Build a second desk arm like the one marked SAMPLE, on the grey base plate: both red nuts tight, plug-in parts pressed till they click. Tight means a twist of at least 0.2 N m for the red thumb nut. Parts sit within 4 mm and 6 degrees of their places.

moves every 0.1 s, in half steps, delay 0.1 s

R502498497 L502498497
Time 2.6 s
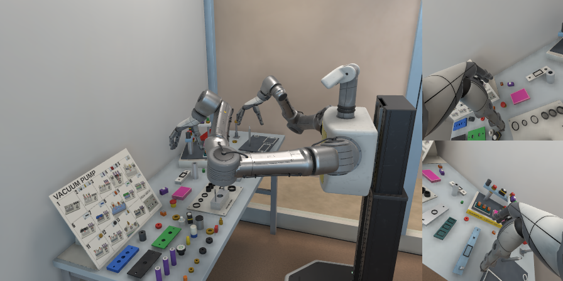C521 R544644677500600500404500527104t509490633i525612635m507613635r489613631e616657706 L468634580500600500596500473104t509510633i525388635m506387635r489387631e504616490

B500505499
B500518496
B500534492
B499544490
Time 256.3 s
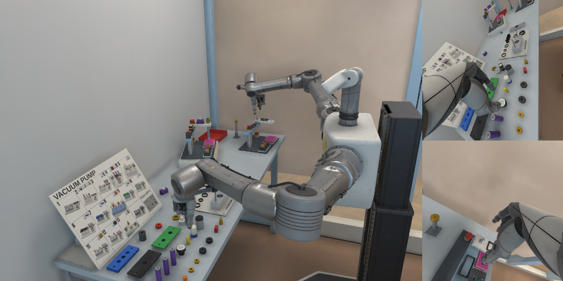C521 R563649754503600498550500586065t510496634i519608636m506547593r489543571e628593688 L472663486500600500531500405018t515473634i517425635m507453580r489456571e543603403

Rm501500495
Ri498502499
R498498492500498500500t501506501i500496501m500501498
R494498481499494502500t501509501i500492501
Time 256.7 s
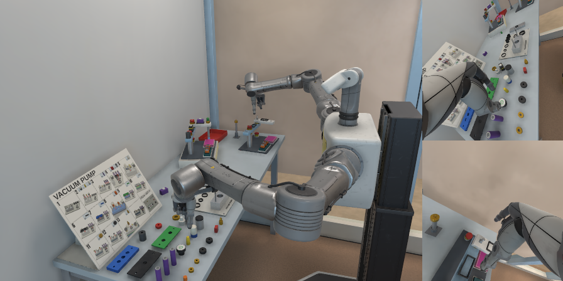C521 R563649754503600498550500586072t509490633i516611634m507546581r489543571e628593688 L472663486500600500531500405018t515473634i517425635m507453580r489456571e543603403

R481500460499490502500t502512501i500489501
R470502435499484502500t502511500i500490500e504490498
R459504415499482502500t502510498i500490499e499488497
R454506402499482502500t502510494i500490495
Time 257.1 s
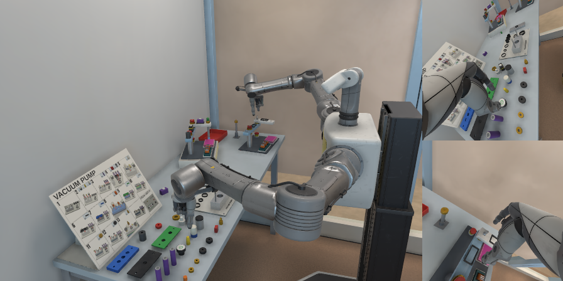C521 R559650746502600498544501590054t511503634i516600636m507547580r489543571e630593688 L472663486500600500531500405018t515473634i517425635m507453580r489456571e543603403

R449512399497476501500t503510491i500490492
R449514401494464498500t503509490i500490489
R451518402494458498500t502509494i500491493
R450520400494462498500t500502501i500498501
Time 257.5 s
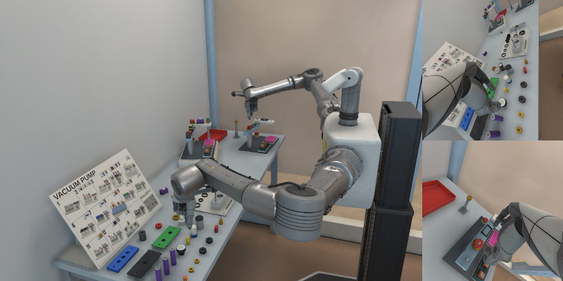C521 R548652726503600498526502596033t514517625i516585627m507547580r489543571e629592688 L472663486500600500531500405018t515473634i517425635m507453580r489456571e543603403

R450520397496466499500t500510500i501491500m500500497r500500498e467496499
R447520395496468499500t499497500i500498499m500500499r500500501
R448518396496468499500t500499497i500500497m500500501r500500501
R447520397496468499500t500498498i500502499m500500502
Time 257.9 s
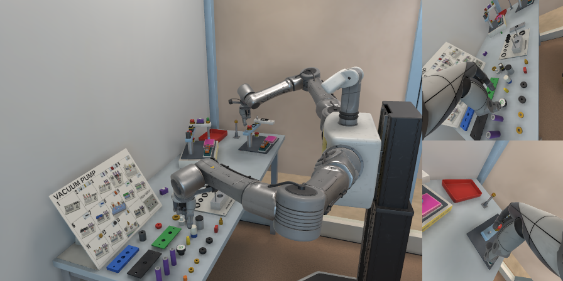C521 R537656705505600496501504600022t515524624i517577625m507547579r489543570e624591688 L472663486500600500531500405018t515473634i517425635m507453580r489456571e543603403

R447520397496468499500t500502499
R449520399497470498500t500506500i501491498m500500499r500500498e438498491
R449520399497470498500t500501500i500499500m500500499r500500499
R447518397496468499500i500502500m500501500r499500500
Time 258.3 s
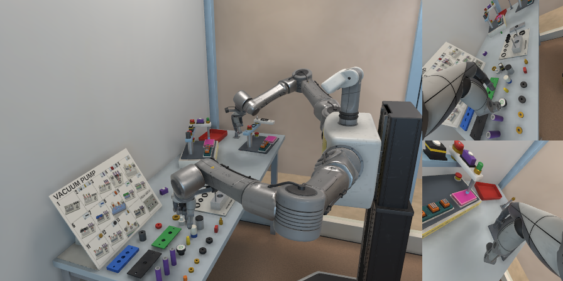C521 R526661683507600496478506597023t515523622i517577623m507547580r489543571e613592687 L472663486500600500531500405018t515473634i517425635m507453580r489456571e543603403

R449520399496468499500m500500501r500500501
R449520399496468499500
R449520399496468499500e424506476
R449520399496470499500e423504471
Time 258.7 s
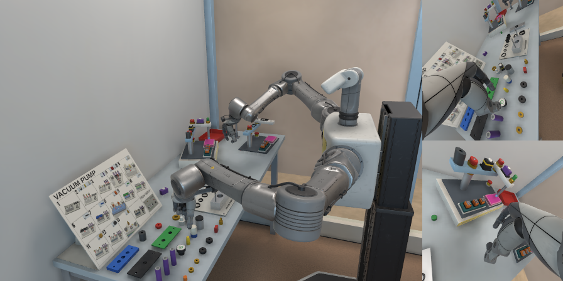C521 R514665662509599496457508590024t515523622i517579623m507547581r489543571e598593684 L472663486500600500531500405018t515473634i517425635m507453580r489456571e543603403

R450518397496470499500
R449520399496468499500
R449520399496468499500
R450520400496468499500e425516457
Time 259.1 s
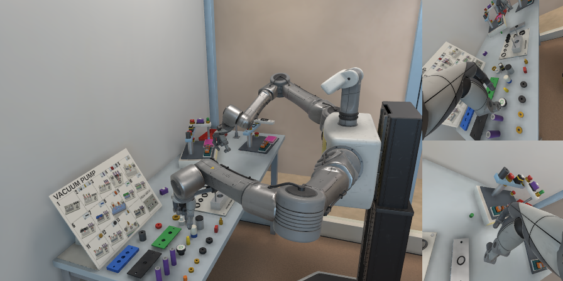C521 R503669640512599496438511577024t515522622i517579623m507547581r489543571e582595678 L472663485500600500531500405018t515473634i517425635m507453580r489456571e543603403

R449520399497470501500e425516453
R449518399496470502500e429518451
R449520399494468501500e432522448
R449518401496468499500
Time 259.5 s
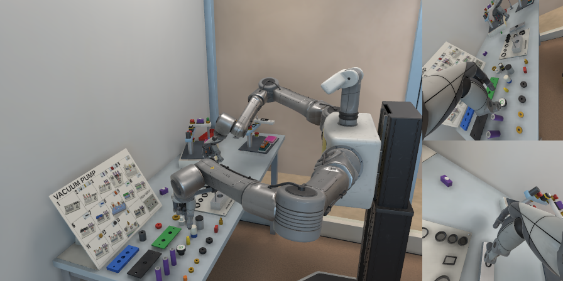C521 R492674619514599497422513561024t515522622i517579623m507547581r489543571e567598668 L472663485500600500531500405018t515473634i517425635m507453580r489456571e543603403

R449520401497470501500
R448520400497470501500
R449520399494468501500e444524434
R449518399494468501500
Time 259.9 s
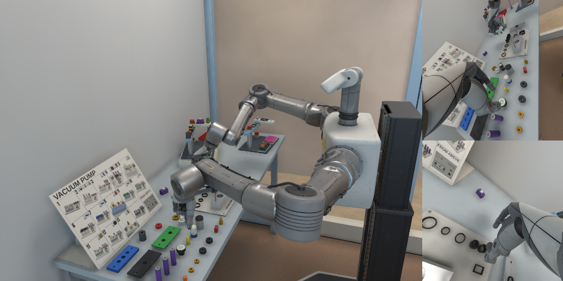C521 R481679598516599498411515542024t515522622i517579623m507547581r489543571e553603655 L472663485500600500531500405018t515473634i517425635m507453580r489456571e543603403

R449518401496470502500
R449520401497470501500
R450518404496466502500e457528421
R450516407494462501500e465524424
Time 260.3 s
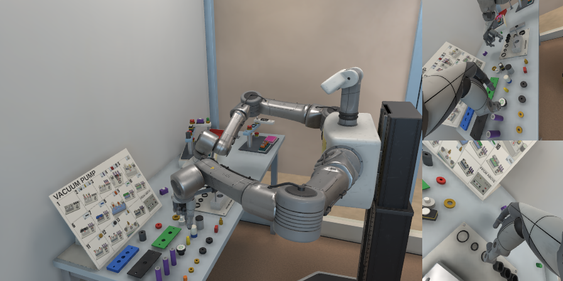C521 R469683576518598499404517520024t515522622i517579623m507547581r489543571e542608640 L472663485500600500531500405018t515473634i517425635m507453580r489456571e543603403

R452518411494464501500e467530421
R454520412497474501500e468536409
R458520420499482502500e476530412
R465518434499486502500
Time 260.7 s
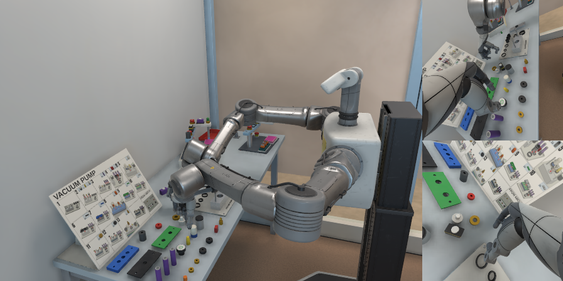C521 R459687557519598501402519496024t515522622i517579623m507547581r489543571e535614622 L472663485500600500531500405018t515473634i517425635m507453580r489456571e543603403

R476512454499490502500
R487508474499492502500
R494504488
R497500498
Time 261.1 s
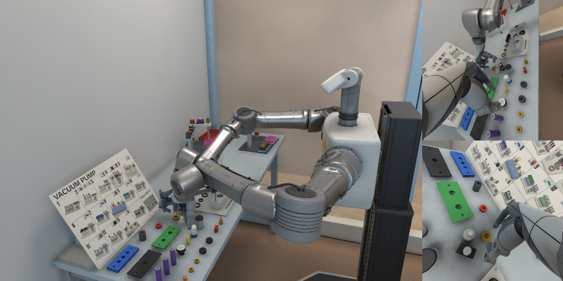C521 R453691545519598503403520487024t515522622i517579623m507547581r489543571e532618610 L472663485500600500531500405018t515473634i517425635m507453580r489456571e543603403

hold
R502498501
hold
hold
hold
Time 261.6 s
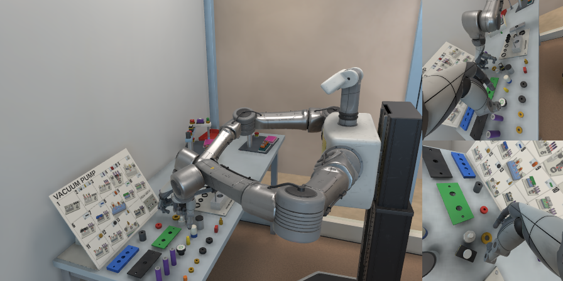C521 R453691545519598503403519487024t515522622i517579623m507547581r489543571e532618609 L472663485500600500531500405018t515473634i517425635m507453580r489456571e543603403

hold
hold
R505498503
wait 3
R505506503501498503500
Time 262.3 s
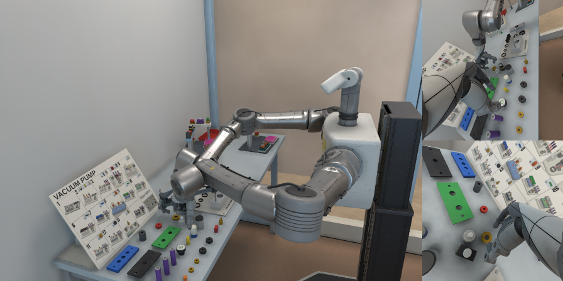C521 R453691545519598503403519487024t515522622i517579623m507547581r489543571e532618609 L472663485500600500531500405018t515473634i517425635m507453580r489456571e543603403

R505516506
R505528506
R504534505
R503528502
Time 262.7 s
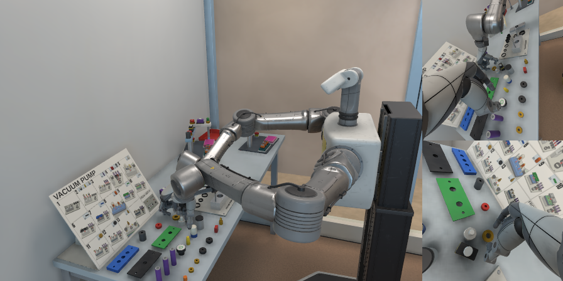C521 R453696546518598503403518486024t515522622i517579623m507547581r489543571e532620610 L472663485500600500531500405018t515473634i517425635m507453580r489456571e543603403

R503516502
R503506502
R503502502
hold
R504502501
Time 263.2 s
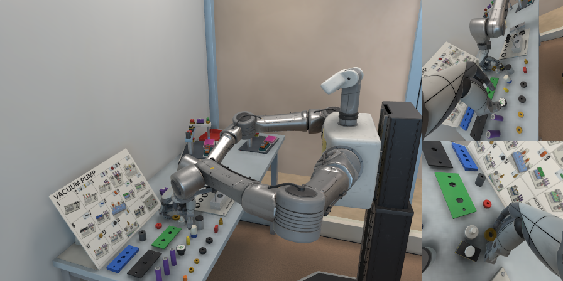C521 R453699546517598503403517486024t515522622i517579623m507547581r489543571e532623610 L472663485500600500531500405018t515473634i517425635m507453580r489456571e543603403

Ri499500501
hold
Rt500502500i500499501
R503502502t501505500i501496501
hold
Rt501505500i501496500
Rt501504500i500495500
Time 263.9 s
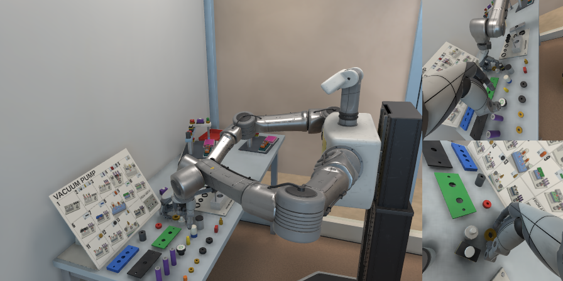C521 R453699546517598503402517486019t516526622i518576623m507547581r489543571e532624610 L472663485500600500531500405018t515473634i517425635m507453580r489456571e543603403

Rt501504500
Rt501504500i500496500
Rt501504500i501496500
Rt500501500i500499500
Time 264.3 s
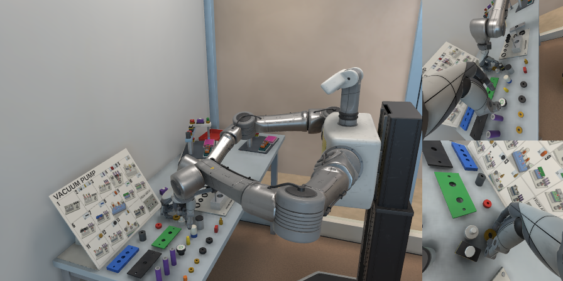C521 R453699546517598503403518486013t516530622i518572623m507547580r489543571e532624610 L472663485500600500531500405018t515473634i517425635m507453580r489456571e543603403

Rt500504499i500496499m500500498r500500499
Rt501508497i501493497m500500496r500500497
Rt501509497i502491497
Rt501510497m500500497r500500497
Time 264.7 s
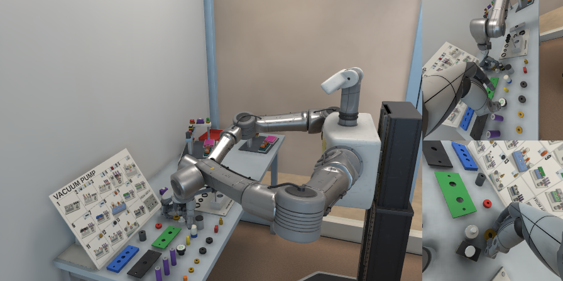C521 R453699546518598503403518486011t516531622i518570623m507547578r489543570e532624610 L472663485500600500531500405018t515473634i517425635m507453580r489456571e543603403

R503486502t501510497m500500497r500500497
R505472506t501510497m500500497r500500497
R518460530500510500500t501510497m500500497r500500497e504468529
R532454556500518500500t501510497m500500497r500501497e512458560
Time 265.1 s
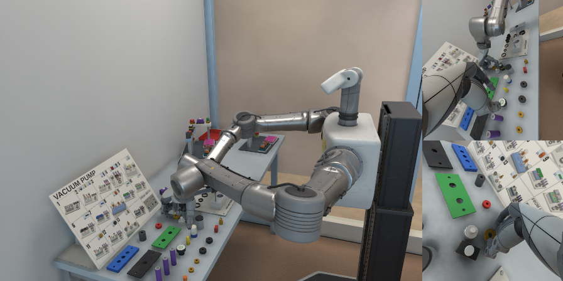C521 R453697546518598503403518486011t516531622i519570623m507547574r489543566e532622611 L472663485500600500531500405018t515473634i517425635m507453580r489456571e543603403

R543454581500524500500e518460579
R550460593498526499500t501510497m500500497r500501497e528464590
R551464599498532499500
R552470600501536498500t501510497m500501497r500501498
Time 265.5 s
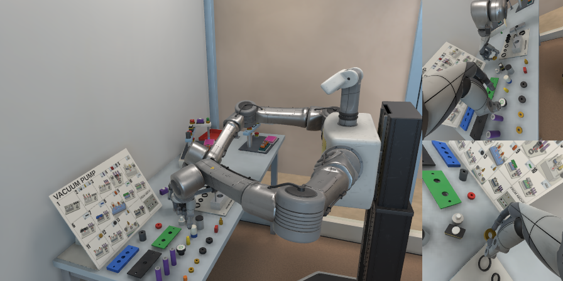C521 R461689561517599500401517501011t517531622i519570623m507547571r489545563e536613627 L472663485500600500531500405018t515473634i517425635m507453580r489456571e543603403

R554474601501538498500
R555478604501536498500e540476572
R555480604501534498500t501510497m500501499r499501499
R555478604501534498500
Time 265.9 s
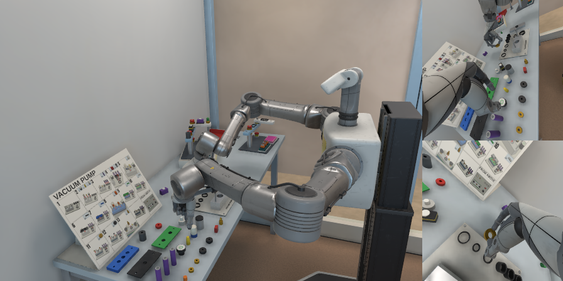C521 R472684581516599495405517527011t517531622i519570623m507548568r489545561e545608645 L472663485500600500531500405018t515473634i517425635m507453580r489456571e543603403

R555478604499534497500
R556478602499534497500e554478559
R556478602501536498500e556478556
R554478601501534498500e558478553
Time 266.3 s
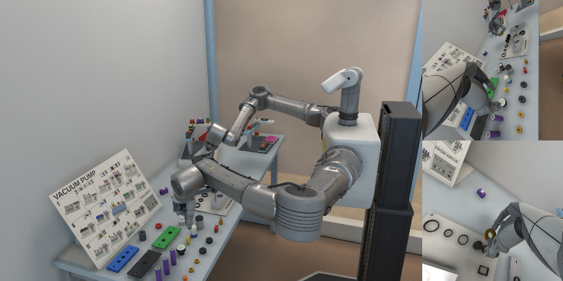C521 R483679602514599491414517549012t517531622i519570623m507549567r488546560e557604660 L472663486500600500531500405018t515473634i517425635m507453580r489456571e543603403

R555480604501534498500e561480549
R555480604501534498500
R555478604501536498500
R555478604499536497500
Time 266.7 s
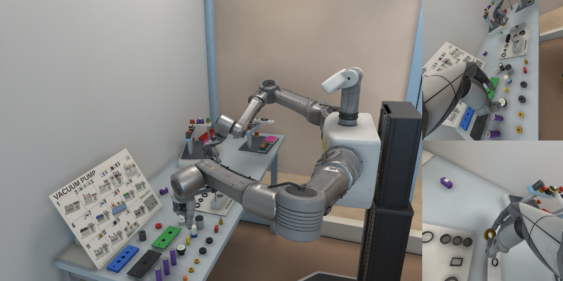C521 R494675623512599488429517568012t517531622i519570623m507549567r488546560e571600672 L472663485500600500531500405018t515473634i517425635m507453580r489456571e543603403

R556480602499534497500
R556480602501534498500e569484534
R556478602501534498500e568482528
R555478604501534498500e566486524
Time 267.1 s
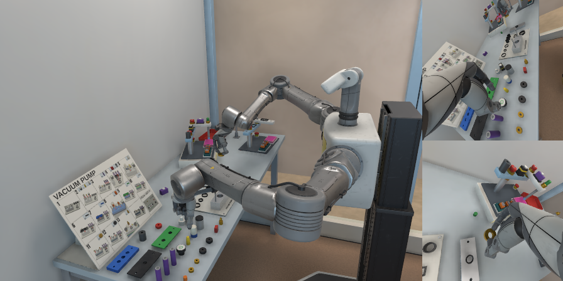C521 R505671644509598485448518584012t517531622i519570623m507549567r488546560e587597680 L472663486500600500531500405018t515473634i517425635m507453580r489456571e543603403

R556480602501534498500e566490521
R556478602501534498500e565490518
R556478602501534498500e563490515
R554478601503534499500
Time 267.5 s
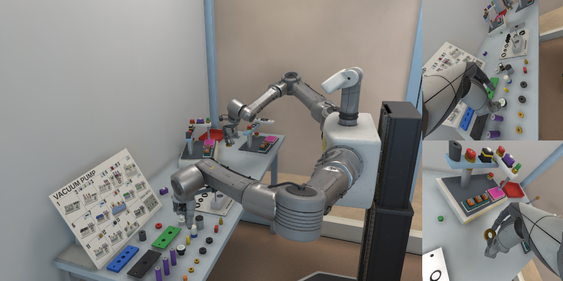C521 R516667665505598483470518594012t517531622i519570623m507549567r488546560e602594685 L472663486500600500531500405018t515473634i517425635m507453580r489456571e543603403

R555480599503534499500
R554478598500534500500
R554480598500534500500
R555478599501534498500
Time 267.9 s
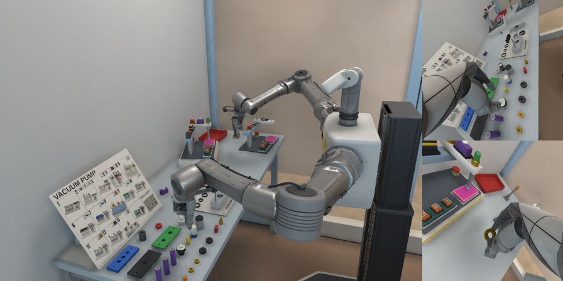C521 R527663685501598482494518598012t517531622i519570623m507549567r488546560e615593688 L472663486500600500531500405018t515473634i517425635m507453580r489456571e543603403

R555478599501534498500
R555478599503534499500e532494500
R554480598503534499500e524496500
R555480596501534498500e517498500
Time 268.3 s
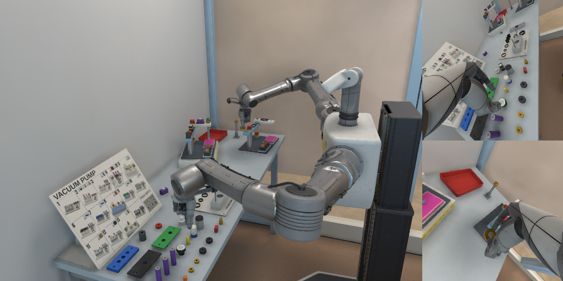C521 R538659706497598483519518597012t517531622i519570623m507549567r488546560e625592688 L472663486500600500531500405018t515473634i517425635m507453580r489456571e543603403

R554480598501534498500e513500499
R554478598503534499500e507500500
R555478596503536499500t503510497i500492498
R551480594503538499500
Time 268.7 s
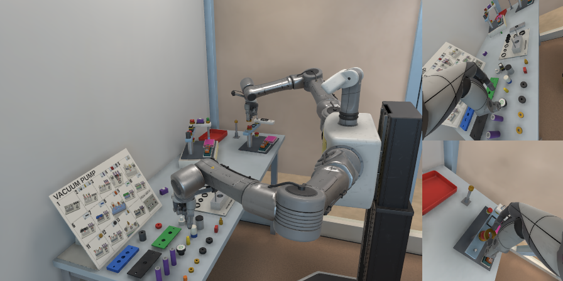C521 R549655727493598484542518589012t517531622i519570623m507549567r488546560e629592688 L472663486500600500531500405018t515473634i517425635m507453580r489456571e543603403

R549484590503534499500
R547490584503526499500
R538498568503520499500
R528508551503516499500
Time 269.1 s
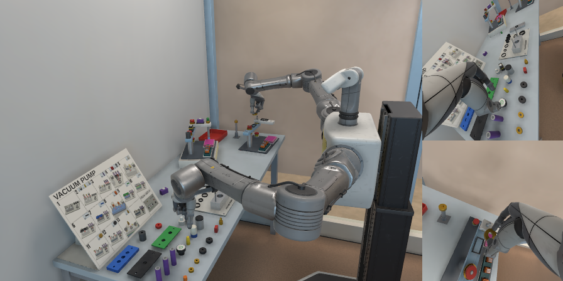C521 R560652747490598486562518576012t517532623i518570623m507549567r488546560e627593689 L472663486500600500531500405018t515473634i517425635m507453580r489456571e543603403

R515512527503510499500
R504512508
R501508498
R501504496
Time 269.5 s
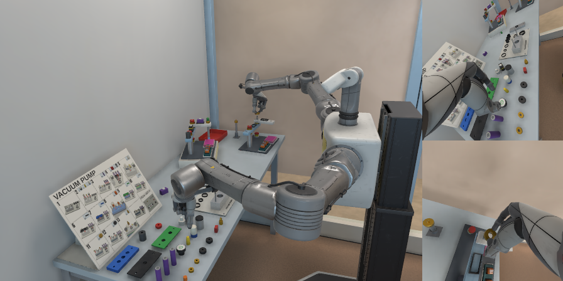C521 R563654754489599487568517571012t517532623i518570623m507549567r488546560e625595689 L472663486500600500531500405018t515473634i517425635m507453580r489456571e543603403

hold
R501498498
hold
hold
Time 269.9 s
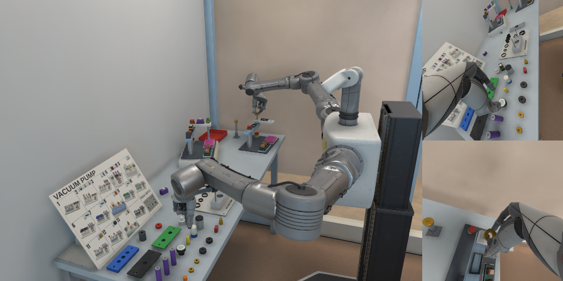C521 R563655754489599488568517571012t517532623i518570623m507549567r488546560e625595689 L472663486500600500531500405018t515473634i517425635m507453580r489456571e543603403

hold
hold
R501498496
R499498494
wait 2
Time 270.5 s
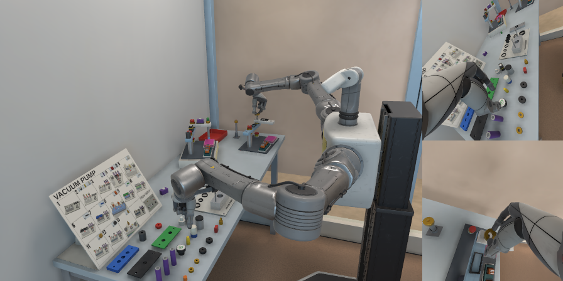C521 R563655753489599488568516571012t517532623i518570623m507549567r488546560e625595689 L472663486500600500531500405018t515473634i517425635m507453580r489456571e543603403

R501496498
hold
R502498497501500503500
R504502498500500507500
R506506499500502507500
R506508499499502504500
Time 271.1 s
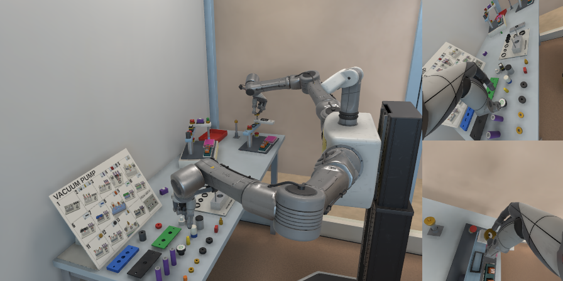C521 R563656753488598488568517571012t517532623i518570623m507549567r488546560e626595689 L472663486500600500531500405018t515473634i517425635m507453580r489456571e543603403

R503512499
R501518498
R502520497
R502516497
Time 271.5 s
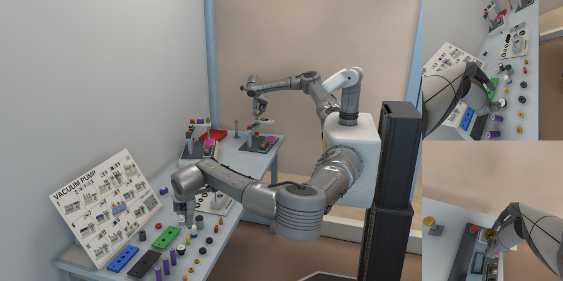C521 R563659753485598487568519571012t517532623i518570623m507549567r488546560e627596689 L472663486500600500531500405018t515473634i517425635m507453580r489456571e543603403

R503512499
R503510499e491498499
R501508498
hold
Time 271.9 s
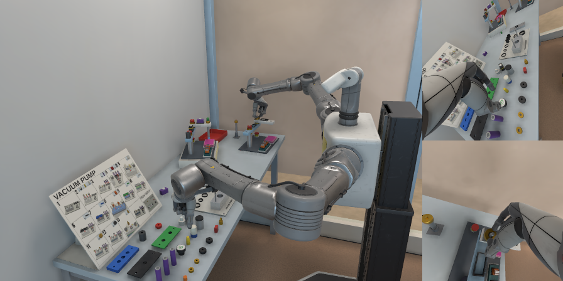C521 R563663753485598487568519571012t517532623i518570623m507549567r488546560e627596689 L472663486500600500531500405018t515473634i517425635m507453580r489456571e543603403

hold
Rt502508497i501493498
Rt501503499i500497499
Rt500499500i500501500
hold
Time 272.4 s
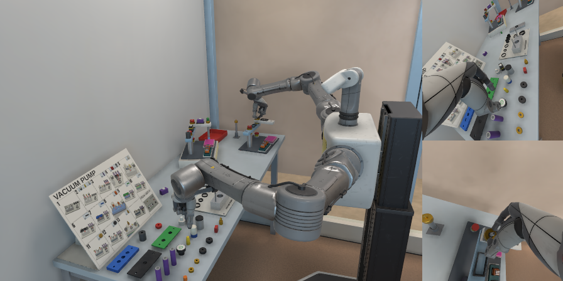C521 R563663753485598488568519571012t517532622i518571623m507549567r488546560e627596689 L472663486500600500531500405018t515473634i517425635m507453580r489456571e543603403

Rt500499500i500501500
Rt500498500i500501500
Rt499497500i499503500
Rt499493500i499507500m500499503r500499503
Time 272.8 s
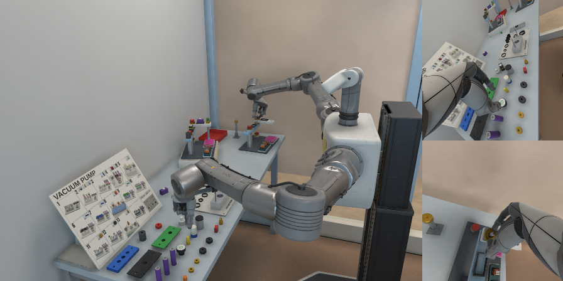C521 R563663753485598487568519571014t516530622i518572623m507549567r488546560e627596689 L472663486500600500531500405018t515473634i517425635m507453580r489456571e543603403

Ri499508501m500499506r501498506
Ri499507501m500499506r501497507
R503496499t500499500i500501500m500500507r501498507
R504486498i500498500m500500506r500499505
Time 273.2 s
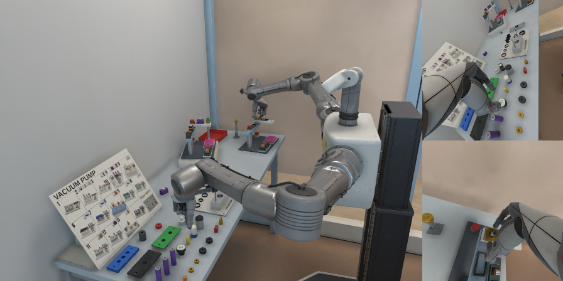C521 R563663753485598487568519571024t515524623i517581624m507547573r489543567e627596689 L472663486500600500531500405018t515473634i517425635m507453580r489456571e543603403

R501470496i500497500m500500505
R492452480500494500500i500498500r500500502
R480442459500486500500m500500502
R464454433503476499500
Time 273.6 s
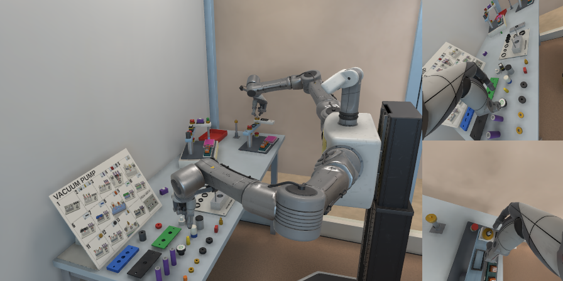C521 R562656751485598487566519573022t515524622i517578624m507547579r489543571e628595689 L472663486500600500531500405018t515473634i517425635m507453580r489456571e543603403

R451478412503470499500
R445500401501466498500
R444512398501466498500
R443518397501464498500e484494499
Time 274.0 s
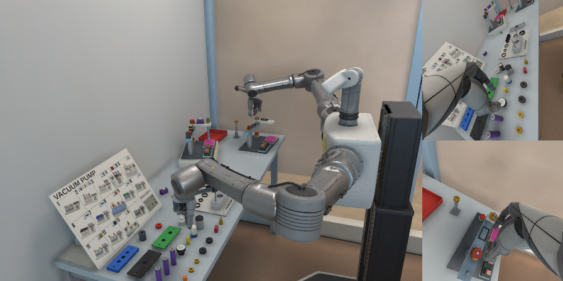C521 R552653733489599487549517586022t515524622i517578624m507547580r490543571e630593688 L472663486500600500531500405018t515473634i517425635m507453580r489456571e543603403

R443518397500464500500
R443516397502464501500
R444518395502466501500
R444520395500466500500
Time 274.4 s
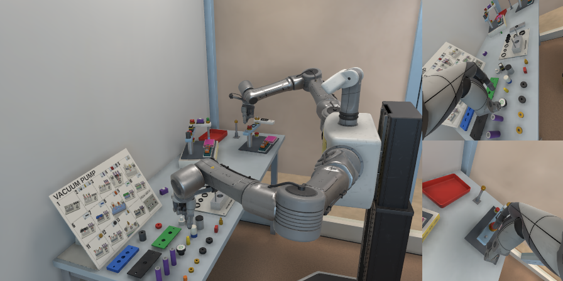C521 R540657712493599487525514596022t515524622i517577624m507547580r490543571e627592688 L472663486500600500531500405018t515473634i517425635m507453580r489456571e543603403

R443520397500464500500
R444518398500464500500e449500496
R444518398502464501500e441498493
R444516398502466501500
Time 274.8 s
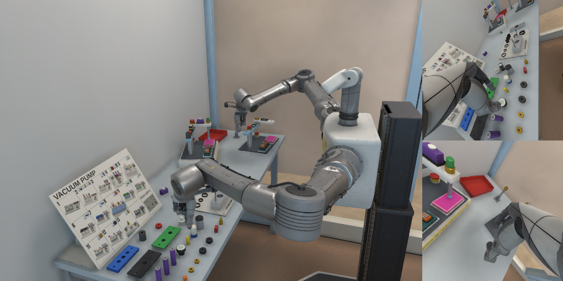C521 R528661691497599487501513599022t515524622i517577624m507547580r490543571e618593688 L472663486500600500531500405018t515473634i517425635m507453580r489456571e543603403

R445518396503466499500
R444518398501466498500
R444518398500464500500e427508483
R444518398502464501500e429504480
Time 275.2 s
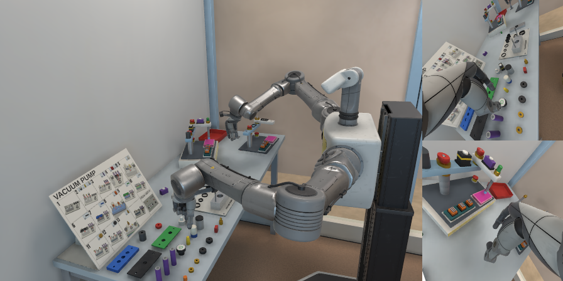C521 R515665669501599489476511596022t515524622i517577624m507547580r490543571e605594686 L472663486500600500531500405018t515473634i517425635m507453580r489456571e543603403

R446518399502466501500
R446518399502466501500
R444516398502464501500
R444516398502464501500e421512462
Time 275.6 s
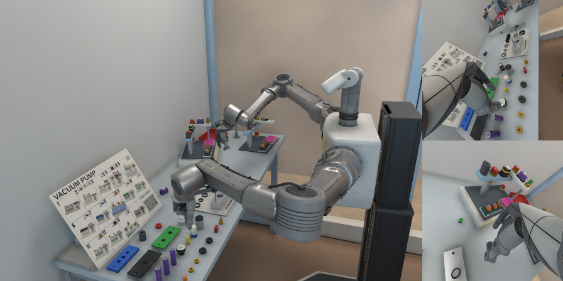C521 R504669648504600491452509587022t515524622i517577624m507547580r490543571e589596681 L472663485500600500531500405018t515473634i517425635m507453580r489456571e543603403

R446518399501466503500
R446518399501466503500
R446518399501466503500
R446518399499464504500e432520450
